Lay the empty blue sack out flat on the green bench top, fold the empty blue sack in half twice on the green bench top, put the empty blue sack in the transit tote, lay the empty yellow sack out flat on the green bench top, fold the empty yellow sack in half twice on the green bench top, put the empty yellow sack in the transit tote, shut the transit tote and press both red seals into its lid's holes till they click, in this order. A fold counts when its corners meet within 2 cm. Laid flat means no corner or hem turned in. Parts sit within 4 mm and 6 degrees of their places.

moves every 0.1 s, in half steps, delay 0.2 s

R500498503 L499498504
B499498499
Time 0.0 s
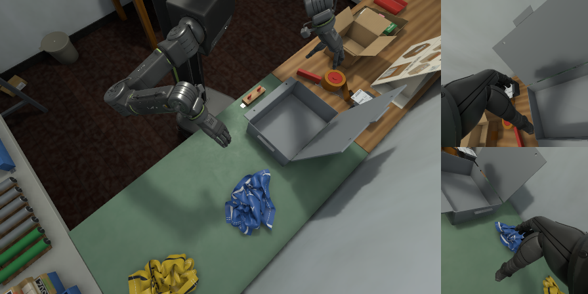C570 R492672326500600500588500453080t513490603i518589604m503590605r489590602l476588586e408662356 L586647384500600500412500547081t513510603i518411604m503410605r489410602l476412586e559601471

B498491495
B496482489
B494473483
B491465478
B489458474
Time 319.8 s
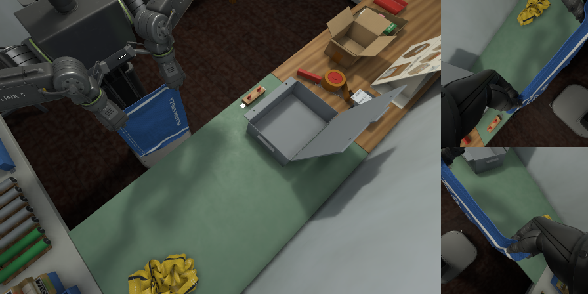C570 R417647327466591526571543444000t512533606i518544606m504542608r489538603l477540592e344585302 L454647360478591536453458577000t512468606i516457606m503458606r489462602l477460592e488587430

L503500500
hold
hold
hold
hold
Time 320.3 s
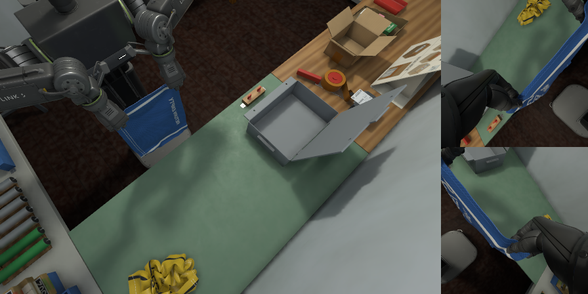C570 R417647327466590526571543444000t512533606i518544606m504542608r489538603l477540592e345585302 L454647360478591536453458577000t512468606i516457606m503458606r489462602l477460592e488587430

hold
hold
hold
hold
hold
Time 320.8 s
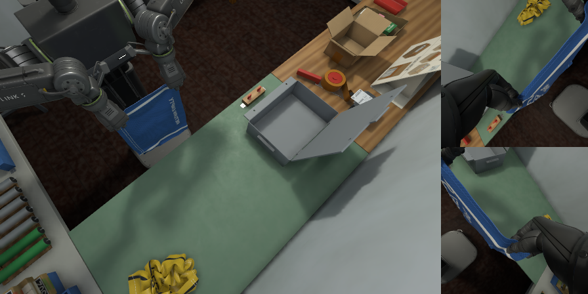C570 R417647327466590526571543444000t512533606i518544606m504542608r489538603l477540592e345585302 L454647360478591536453458577000t512468606i516457606m503458606r489462602l477460592e488587430

hold
hold
hold
hold
hold
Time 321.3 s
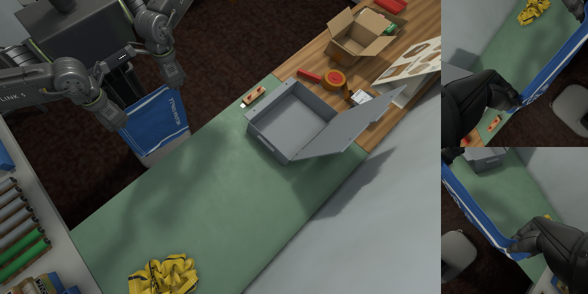C570 R417647327466590526571543444000t512533606i518544606m504542608r489538603l477540592e345585302 L454647360478591536453458577000t512468606i516457606m503458606r489462602l477460592e488587430

hold
hold
hold
hold
hold
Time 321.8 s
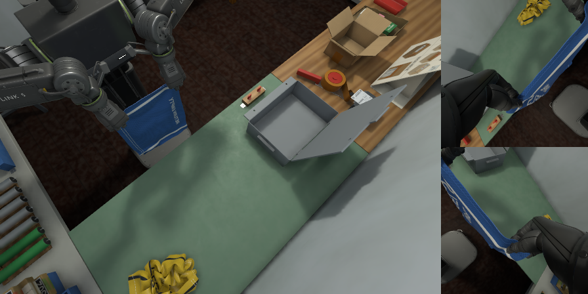C570 R417647327466590526571543444000t512533606i518544606m504542608r489538603l477540592e345585302 L454647360478591536453458577000t512468606i516457606m503458606r489462602l477460592e488587430

hold
hold
hold
hold
hold
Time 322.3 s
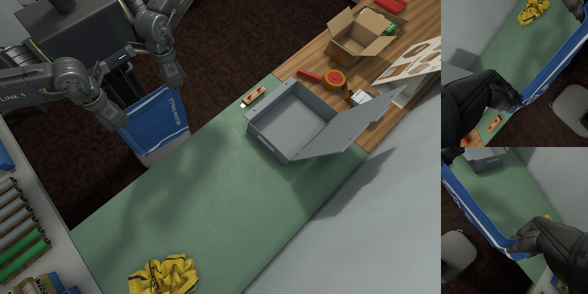C570 R417647327466590526571543444000t512533606i518544606m504542608r489538603l477540592e345585302 L454647360478591536453458577000t512468606i516457606m503458606r489462602l477460592e488587430

R500546497 L503546500e501504487
R501592496 L504592499501498499500e509518473
R503634494 L506632497e516534460
R506648494 L508648494e522548452
R512650487500500497500 L514650488e523556447
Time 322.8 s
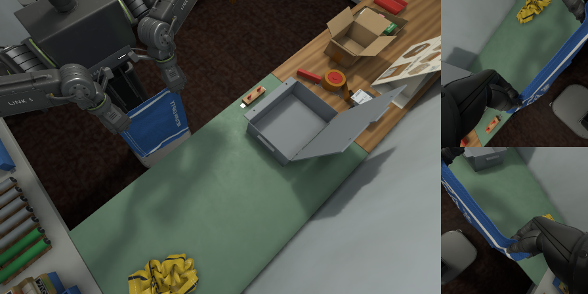C570 R417654327466590526571543444000t512533606i518544606m504542608r489538603l477540592e346586301 L454654360478591536452458577000t512468606i516457606m503458606r489462602l477460592e488587429

R521642478499500496500 L524642481497500497500e522560443
R542616454493500487500 L544616457489500492500e520562450
R562588430486500480500e538566478 L567588434480500486500e519562460
R579562409480500475500e529570478 L583564414474500483500e514556466
R589546399478500474500e528564483 L593548404471500481500e514562471
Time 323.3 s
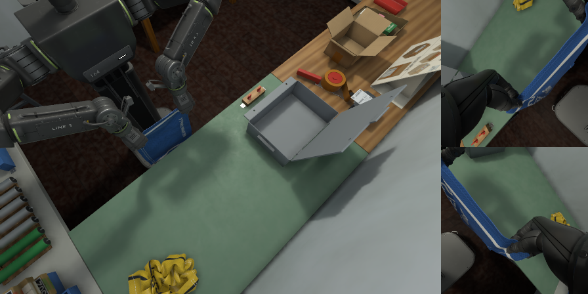C570 R422681322469592525572540444000t512534606i518544606m504542608r489538603l477540592e356597296 L459681355479591534452459578000t512468606i516457606m503458606r489462602l477460592e492597418

R593538395478500474500e531556488 L597538399471500481500e514566471
R594536394480500472500e537548494 L601534398470500479500e509564470
R596534392480500472500 L603534399471498481500e504558465
R596534392477500472500 L603536399471498481500e498554459
R596534392477502472500 L601536398471500481500e493556452
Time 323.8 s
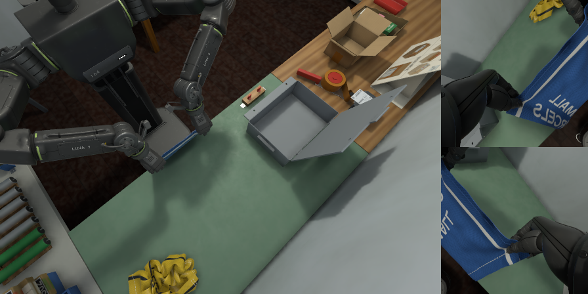C570 R440690302484598513577521440000t512534606i518544606m504542608r489538603l477540592e362608293 L477690335489598518449479583000t512468606i516457606m503458606r489462602l477460592e494609412

R594536394477502472500 L600536396470500479500e489558448
R594536394480500472500 L599536398470500479500e483558442
R594538394478500474500 L600536399470500479500
R591540397480500475500 L596540403474500481500
R586542402481500476500 L593542406476500482500
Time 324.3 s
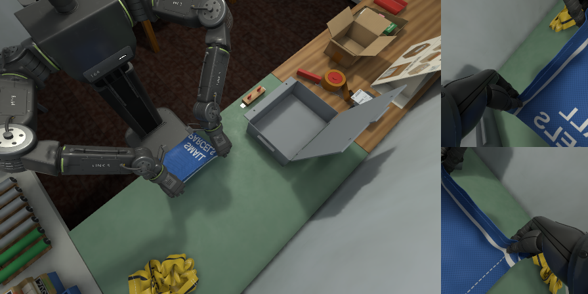C570 R459697280501600500579499438000t512533606i518544606m504542608r489538603l477540592e371618294 L496697313500600499447500585000t512468606i516458605m503458606r489462602l477460592e493619403

R583546408483500478500 L588546412479500485500
R575546417484500482500e574606552 L579546421480500486500
R550536440e559586546 L556536445
Re536560529 L531522471491498492500
R504510487 L511508491
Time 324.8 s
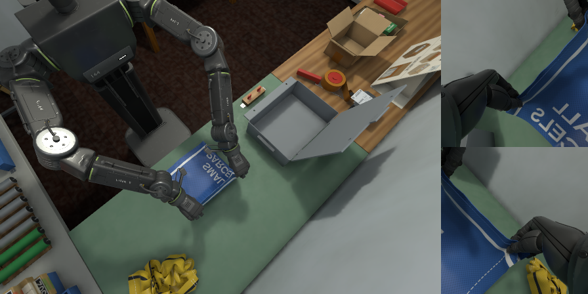C570 R477704261514598490578482440000t512533606i518544606m504542608r489538603l477540592e385633299 L514705294508599485448517584000t512468606i516458605m503458606r489462602l477460592e485634390

hold
R496502501
hold
hold
hold
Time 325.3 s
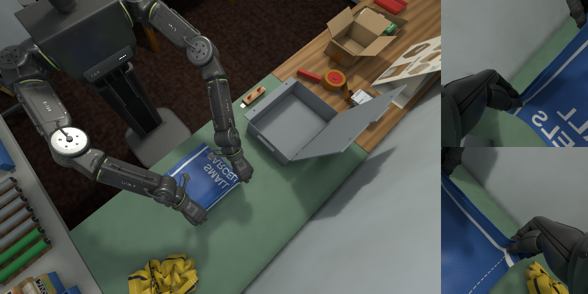C570 R479707258516598488577480440000t512533606i518544606m504542608r489538603l477540592e388640302 L516707291511598483448520583000t512468606i516458605m503458606r489462602l477460592e481639385

hold
hold
R471480530 L474480533
R444464558 L447464560
R419456583497500497500 L424456585499500499500
R407462596497500494500 L410462599494500497500
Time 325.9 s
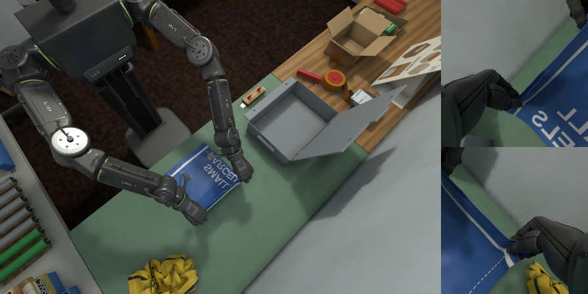C570 R479707258516598487577480440000t512533606i518544606m504542608r489538603l477540592e388640302 L516707292511598483448520583000t512468606i516458605m503458606r489462602l477460592e482638386

R404482602496500490500e397490457 L407482602493502496500
R406504601494500489500e410514469 L407504602490502493500
R410530596493500487500e420534479 L411528598487502493500
R414548592491500486500e433556488 L415548593486500492500
R417566589490500485500e442572497 L420564589483500492500
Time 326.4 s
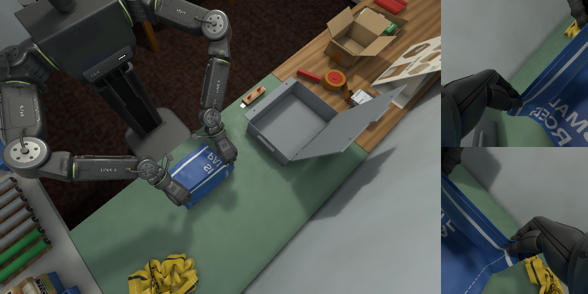C570 R465701274519597484576476440000t512533606i518544606m504542608r489538603l477540592e368633292 L502701307513597480448524582000t512468606i516458605m503458606r489462602l477460592e494631405

R424570582490500485500e452576504 L427572582484500490500
R446556559493500487500e469560506 L446554559487500493500
R470532534 L468532536
hold
R494504506
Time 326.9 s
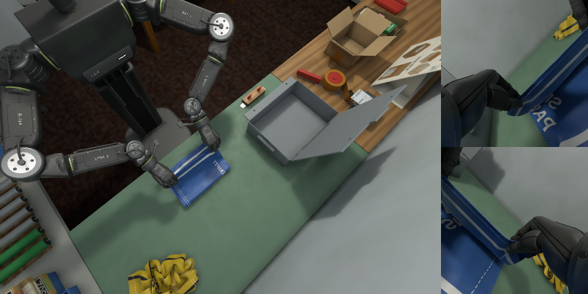C570 R448713292528593477573464442000t512533606i518544606m504542608r489538603l477540592e356645291 L486713325519593470451536579000t512468606i516458605m503458606r489462602l477460592e497643416

hold
hold
hold
R479528524494498494500 L478524523493500496500
R463558547490498487500 L460550542487500490500
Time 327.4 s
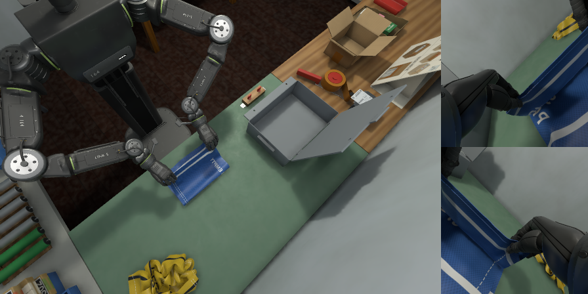C570 R447714294530593477573462442000t512533606i518544606m504542608r489538603l477540592e355647291 L484714327520593469451537579000t512468606i516458605m503458606r489462602l477460592e497645417

R454580559488500486500e489574523 L451570553483500489500
R459578554488500486500e495572526 L457570550484500490500
R471570539491500489500e502558524 L468560539487502493500
R481562526494500492500e505548521 L478550526491502494500
R488548513496500493500 L485538513493500496500
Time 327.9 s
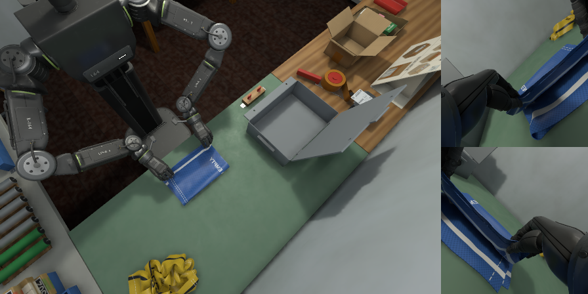C570 R441726302536589471570454445000t512533606i518544606m504542608r489538603l477540592e353656294 L478724334525589461453546575000t512468606i516458605m503458606r489462602l477460592e495654420

R490536504 L489526506
R493522496 L489516497
R491512486 L487506490499500499500
R493504482 L488502486
R493502479 L487500485e495500479
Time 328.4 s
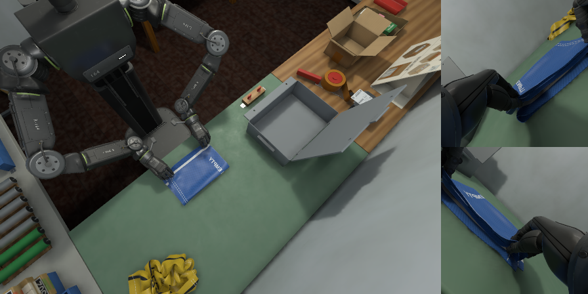C570 R439734303539587469568450447000t512533606i518544606m504542608r489538603l477540592e354664297 L475731336526587458454550574000t512468606i516458605m503458606r489462602l477460592e492661421

R494502483
R496502490
hold
hold
hold
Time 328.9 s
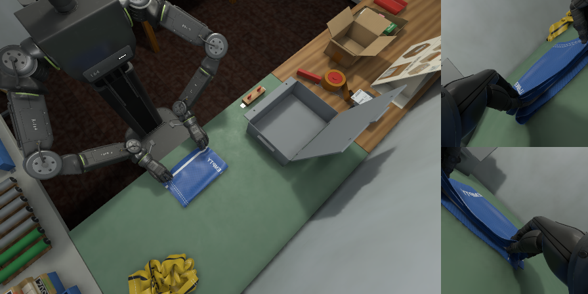C570 R438734300540587469568450447000t512533606i518544606m504542608r489538603l477540592e352663296 L473731334527587458454550573000t512468606i516458605m503458606r489462602l477460592e491662418

R499500499t502518494i499491496m500494496r500501500l500501500 L499496499t502485494i501509496m500503498r500498501l500499500
R499496499t501507498i500499499m500502498r499508501l499505500 L499494499t501494497i501499500m500496499r500493501l499495500
R499494499t500493500i500508500m500507498r500511500l499513501 L500492500t501504498i501491500m500490500r500488501l499487501
R499492499t500490499i500509500m500510500r500512500l500514500 L500490500t500508499i499489500m500490500r500487500l500487500
R499492501t500489498i500510499m500512499l500510500 L499490501t500510500i500487500m500490500
R496492504i500506499m500507499r500507499l501505499 L497492503t500507501i500493500r500493499l501496499
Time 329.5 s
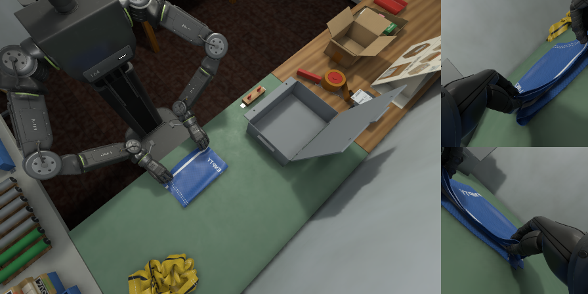C570 R438734300539587469568450447000t512533606i518547606m503545606r489544603l476545592e352663296 L473730334527587458454550574000t512468604i518455606m503455605r489456603l476455592e491661417

R494494506i500502500l501503500 L496494507t500502500i500498500m500497500l501496499
R492494509t500499500 L493496510r500498500
R485494516i500499500l500502500 L486496517l500498500
R478496526 L476496524e499512518
R471496533 L469496532e496522530
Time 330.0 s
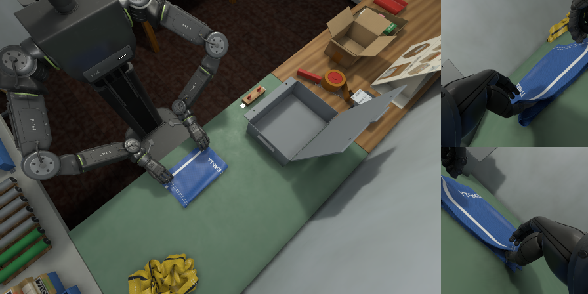C570 R437733301539587469568450447019t512523604i518555606m503555605r489555602l477556592e351662296 L473729334527587458454550574019t513476604i517445606m503445605r489445602l477443591e491661418

R468496536 L467494537e494526538
R471490530504504504500e476510505 L475490534504500504500e498518540
R478484523510512510500 L486484529510500507500e505502535
R489476509519520515500 L499478518519500512500
R499472499523524519500 L512472511524500515500
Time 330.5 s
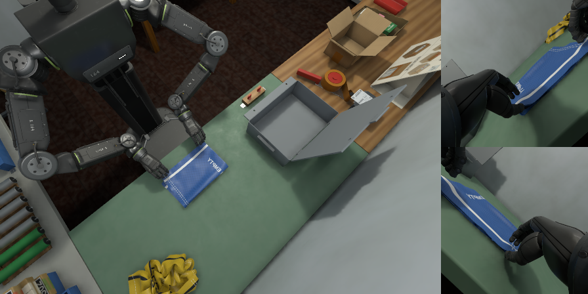C570 R432732306538587469568451445019t512523604i518554605m503555605r489555602l477557592e348663296 L467728341526587459454549574018t513476604i517445606m503445605r489445602l477443592e491664424

R506468491526528522500 L520468505527500518500
R507468490526528525500 L523468502529502519500
R508466489527528526500e535462487 L523466502529500519500
R507466487527528526500e538458487 L526466502530500518500
R507464487529530525500e539458488 L526466502530500518500
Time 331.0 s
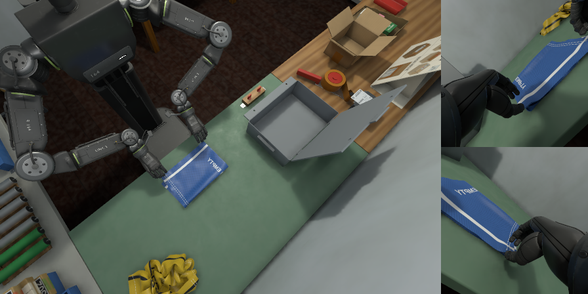C570 R431727306521595479562470428019t512523604i518554605m503555605r489555602l477557592e348661295 L470723343516595474450530581018t513476604i517445606m503445605r489445602l477443592e494658427

R507468487527528524500e538458489 L523468502527500518500
R506476491519522518500 L516474501519500512500
R503484497
hold
hold
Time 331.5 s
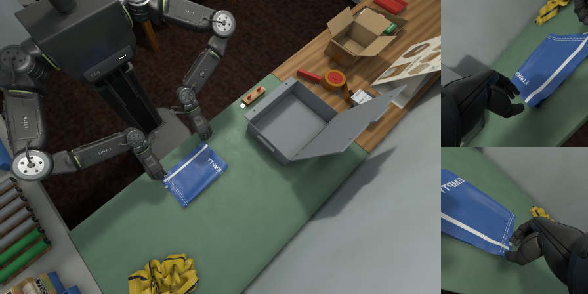C570 R432722304505600493551492415019t512523604i518554605m503555605r489555602l477557592e355653293 L474718343506599491447511584018t513476604i517445606m503445605r489445602l477443592e498648427

L499498501
hold
R499502496501504501500t500494500i500507500m500506500r500507500l500506500e508492500
R500504489500512503500t500489500i500512500m500512500r500512500l500512500e520486500
R500508480500518506500t500489500e531478499
R502508474500522506500i500507500r501507500e535478501
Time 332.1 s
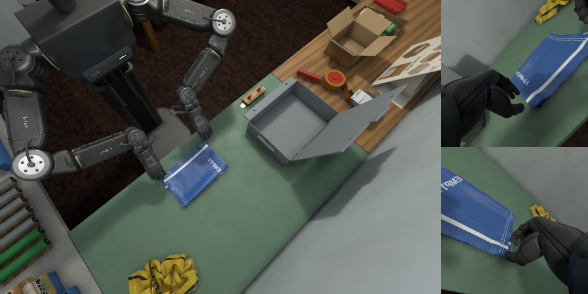C570 R432721304502600495549495413024t512521604i518558605m503558605r489558602l477560592e356652293 L475717343505600492447509585018t513476604i517445606m503445605r489445602l477443592e498647426

R501510473502524507500e537478502
R502508472500526508500e541474504
R501508473500526508500e544476506
R501510476499526507500e545476508
R501514476499526507500e541482509
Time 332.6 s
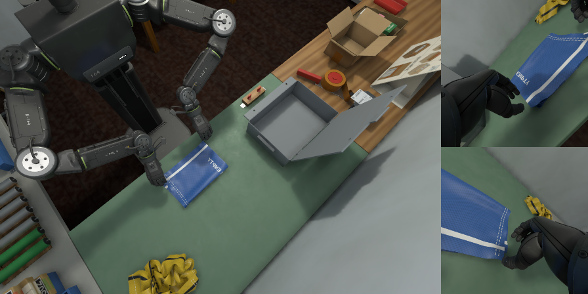C570 R432723299497600496535497406042t512512604i518567605m503567605r490567602l477569592e362648292 L475717343505600492447509585018t513476604i517445606m503445605r489445602l477443592e498647426

R501520479500522506500e536488509
R500528483500518506500e536498512
R498540490e533498512
R499540496e530502512
R499528499
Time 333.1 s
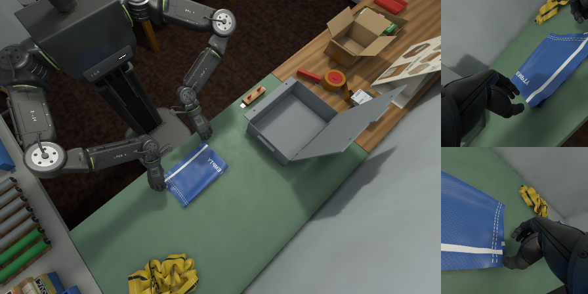C570 R433727294492600497520498402042t512512604i518567605m503567605r490567602l477569592e370645294 L475717343505600492447509585018t513476604i517445606m503445605r489445602l477443592e498647426

hold
hold
hold
hold
R501506504500502500500
R503516506
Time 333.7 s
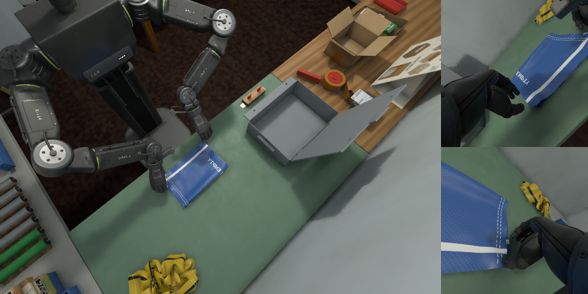C570 R433732294492600497519498402042t512512604i518567605m503567605r490567602l477569592e374645295 L475717343505600492447509585018t513476604i517445606m503445605r489445602l477443592e498647427

R503526506
R501530504500502500500
R500524503
hold
hold
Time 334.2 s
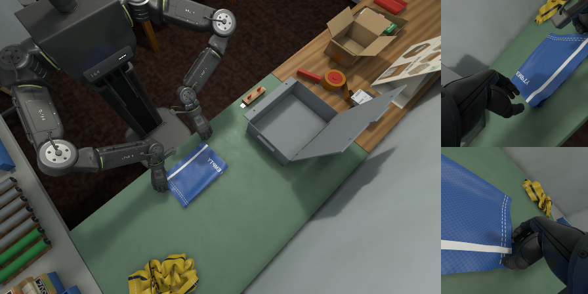C570 R433735294491600497518498402042t512512604i518567605m503567605r490567602l477569592e375648297 L475717343505600492447509584018t513476604i517445606m503445605r489445602l477443592e498647427

Rt502499501 L499500499501500501500
Rt503499501
R494510500499500499500
Rt504499501
Rt505499501
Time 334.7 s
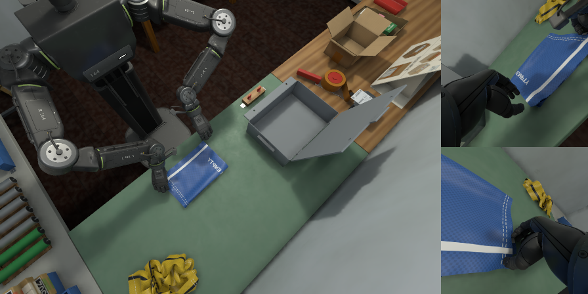C570 R434735294491600498517499402042t510512604i518567605m503567605r490567602l477569592e375648297 L474717344504600493447509585018t513476604i517445606m503445605r489445602l477443592e498647426

hold
R496510499t502505500i500494500m500495500r500495500l500495500
R497512497t502510500i500489500m500489500r500489500l500489500
R498512493t502511499i500495500m500497500r500495500l500495500
R498510490t503526494i500490497m500496498r500496500l500496500
R497510489t505536488i499485495m500494497r500497500l500498500
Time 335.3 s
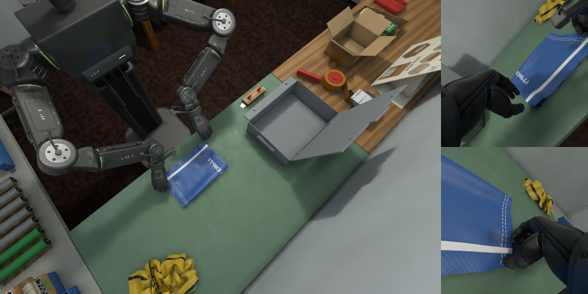C570 R434735294492600498517499402037t511513604i518562605m503563605r490563602l477564592e375648297 L474717344504600493447509585018t513476604i517445606m503445605r489445602l477443592e498647426

R497510489m500492498l500496500
R498506490t503517493i500489497m500492499r500495500l500495500
R497504494t502509497m500495500r500495500l500495500
R497504494t502506499i500493499r500495500l500495500
Rt501502501i500495500r500495500l500495500
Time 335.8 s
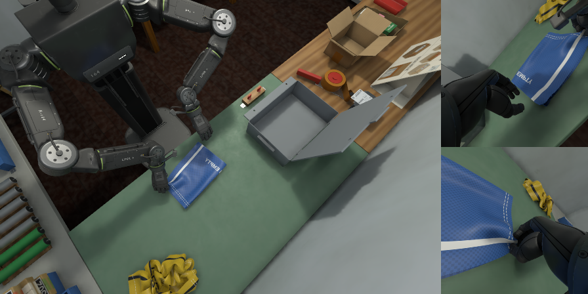C570 R434736293492600497517499402000t513539598i517551602m503554603r490557602l476559592e375648297 L475717343504600493447508585018t513476604i517445606m503445605r489445602l477443592e498647426

Rt500498502i500497501m500499501
Rt500496502i500498500r500497500l501497500
Rt500495502i500499500r500497500l501498500
Rt500494502l500498500
Rt500493503i500501501
Rt500493503l500499500
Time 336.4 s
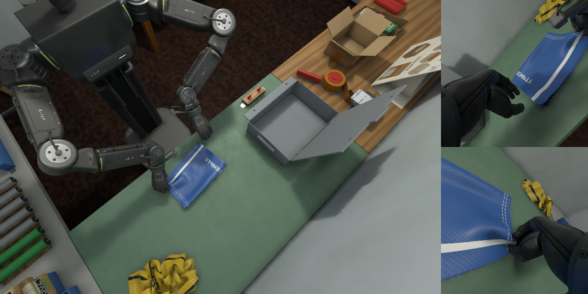C570 R434736292492600497517498402001t513537600i518549604m503552604r490548602l477550592e375648297 L474717344504600493447509585018t513476604i517445606m503445605r489445602l477443592e498647426

R496506501t500490504i500504501m500502501r499503500l500503500
Rt500486504i500507501m500506501r499508500l500507500
R496506501t500483504i500510501m500508501r500510500l499511500
Rt500482503i500509501m500506500r500509500l500509500
Rt500481503i500508501r500506500l501506500
Rt500481503i500505500l501503500
Rt501481503
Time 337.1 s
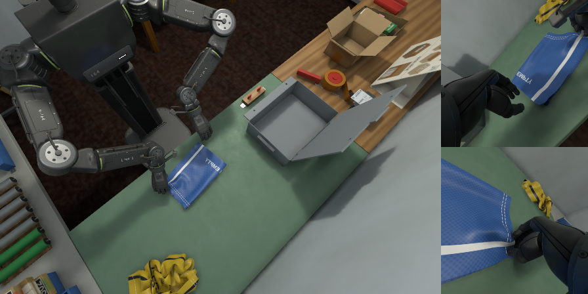C570 R434735291492600497517498402014t513531602i517557605m503559605r489557602l476559592e375648297 L474717343504600493447508585018t513476604i517445606m503445605r489445602l477443592e498647426

Rt501482502
Rt502483502i500499500
R494508503i500498500
R494504503
R494496503t503490501
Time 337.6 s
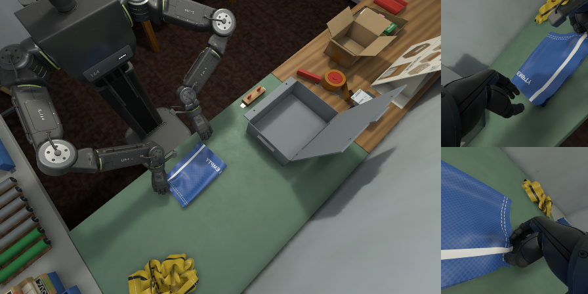C570 R434735291492600497517499401030t511518604i517562605m503560605r489560602l477562592e375648296 L474717344504600493447509585018t513476604i517445606m503445605r489445602l477443592e498647426

R497472503t503493501i500499500e500478494
R499446501497498500500t503497500e501454490 L500498497
R504432501499488499500t501502500e498442487 L501498490
R509434503501476499500t499509499 L504500479501500501500
R514450503503464497500t498510499 L505502469504498501500
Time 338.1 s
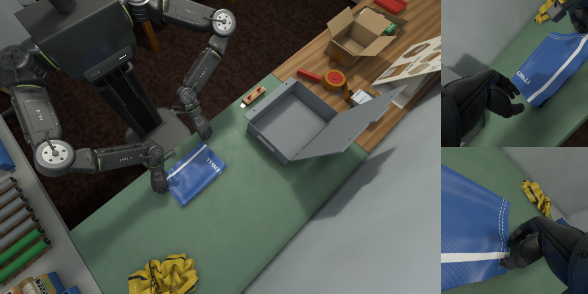C570 R434732291492600497517499402039t514508605i517560605m503560605r489560602l477562592e374645296 L475717343504600493447508585018t513476604i517445606m503445605r489445602l477443592e498647426

R518464501504458496500 L506502462506498503500
R521476501506454494500 L508502457506498503500
R521480501506452494500 L509502456506496503500
R521482501504450493500e479478490 L508502457506496503500e491494452
R523480502504450493500 L508502457504496504500e491490452
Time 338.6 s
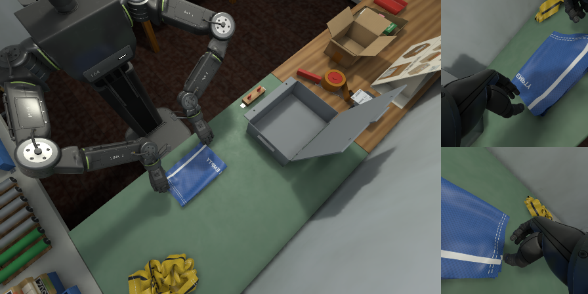C570 R437722292495600497539500408029t513518604i517559605m503560605r489560602l477562592e371636293 L476717337503600495446505584018t513476604i517445606m503445605r489445602l477443592e497646421

R523482502504450493500 L509500456504498504500e489492454
R520482502504454496500e479490493 L508500457504498504500
R514486503503466497500 L505500469
hold
R501496501500492497500
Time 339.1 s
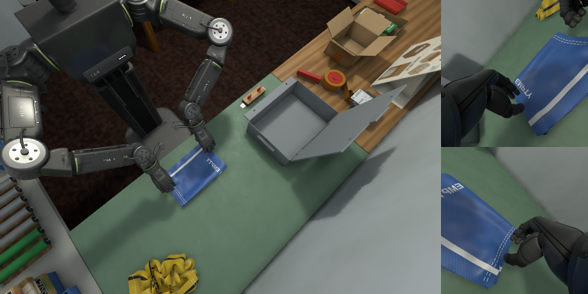C570 R442719292499600499567500426028t512519604i517559605m503560605r489560602l477562592e366632291 L478718329500600499445501583018t513476604i517445606m503445605r489445602l477443592e495645412

hold
hold
R499500501
hold
hold
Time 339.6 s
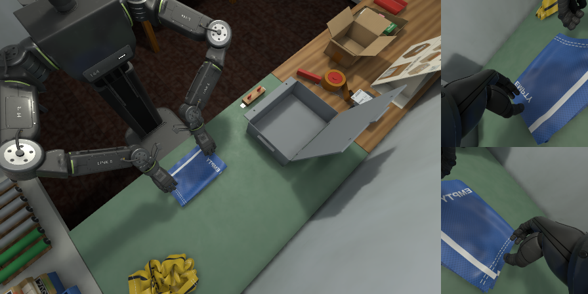C570 R443718292500600499573499432028t512519604i517559605m503560605r489560602l477562592e365632291 L478718326500600500444500583018t513476604i517445606m503445605r489445602l477443592e494645410

R507502496500498500500t500497500i500504500m500503500r500503500l500503500 L507502496t500503500i500497500m500497500r500497500l500497500
R513506490500496500500t500492500i500509500m500509500r500509500l500509500 L513506490t500509500i500492500m500492500r500491500l500491500
R518508484500494500500t500486500i500514500m500514500r500512500l500512500 L517508483499502499500t500514500i500486500m500487500r501490500l500486500
R519510483500492500500t500484500i500516500m500516500r500514501l500513498 L518510481t500517500i500483499m500485500r501487500l500484500
R519510483500492500500i500511500r500512500 L519508480t500517500i500484499m500484500r500484500l500486498
R519510483500492500500r500507500l500505498 L518508481i500489500r500487500
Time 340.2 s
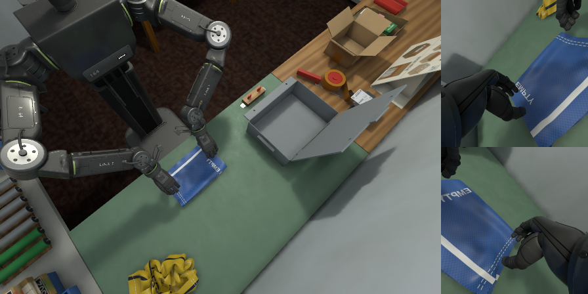C570 R445719290500600500575500433048t512509604i517570606m503570605r489570602l477573592e366633291 L480719324500600500445500583038t513486604i517435606m503435605r490436602l477432592e494645409

R520510486499492499500 L518508481r500491500l500495498
R520510486500492497500 L518510481500502500500
R520510486500490497500 L519510480
R519510483 L518510481499502499500
R519510483500492500500e516516507 L518508481
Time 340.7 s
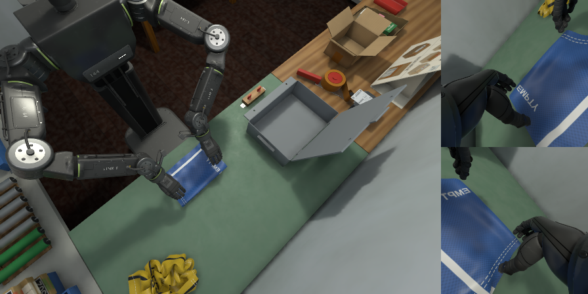C570 R449721286500600500578499438066t512500604i517578606m503578605r489579602l477578591e369634292 L484721320500600500445500584066t513500604i518421606m503422605r490421603l476420590e493647407

R518510484500492500500e509522506 L517510483
R517510488500492500500e513518507 L515510484
R514516488499492499500e517520508 L512516487500502500500
R513538490499494499500 L511538488
R510562493 L510562490
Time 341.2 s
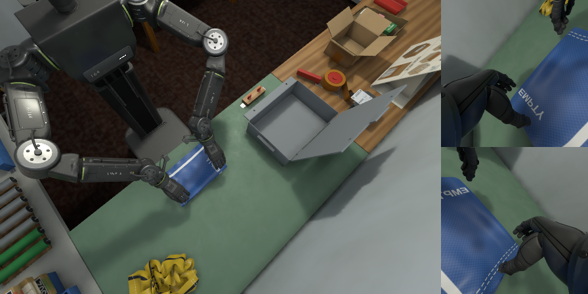C570 R453724283500600500582500443066t512500604i517578606m503578605r489579602l477578591e371637293 L487724316501600499446501584066t513500604i518421606m503422605r490421603l476420589e491648404

R507570496 L507570493
R503564497 L503564497e477536481
R500540500 L500540503
R497522503 L499520504
Lm500499501
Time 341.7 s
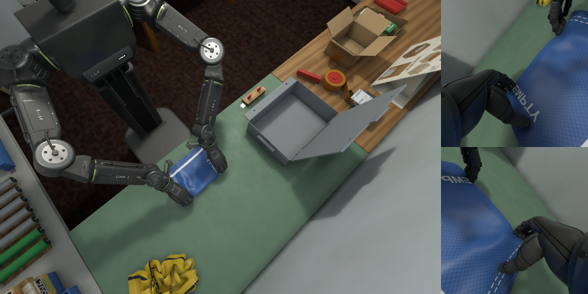C570 R455735281501600500583499444066t512500604i517579605m503579605r489579602l477578591e375645296 L489735314500600500447500585066t513500604i518421606m503422605r490421603l476420589e487654401

hold
Li500501500
Rt502500501 Lm501500501
hold
Rt502506500i500496500m500495500r500495500l500495501 Lt500494501i500505500m500505501r500504500l501511502
